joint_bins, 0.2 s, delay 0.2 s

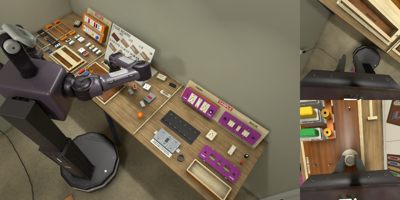R joints 88 58 -115 111 -50 -8 78, 440 -197 49, 13 23 -97, 87 -50 0, 29. L joints 109 70 -121 111 -75 1 -51, 420 344 131, 0 0 -100, 0 -100 0, 24. Torso joints 808. Base. Camera -430 -647 1270, 52 10 -85, 20 -98 0

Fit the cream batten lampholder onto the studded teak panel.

128 128 128 128 128 128 128 102 128 128 128 128 128 128 128 56 128 128 128 128
